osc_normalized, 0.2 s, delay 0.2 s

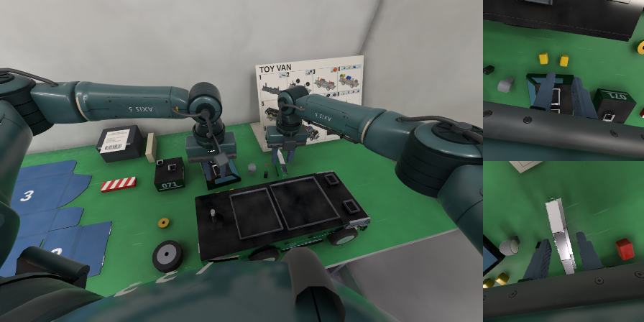R 570 16 60, 1 -1 -100, 34 -94 1, 39. L 413 179 111, -1 0 -100, -41 91 0, 26. Base. Head 16 46. Camera 107 22 508, 67 19 -72, 27 -96 0

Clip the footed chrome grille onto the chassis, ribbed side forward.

[0.000, 0.000, 0.000, 0.000, 0.000, 0.000, 1.00, 0.000, 0.000, 0.000, 0.000, 0.000, 0.000, 0.53, 0.000, 0.000, 0.000, 0.000, 0.000]
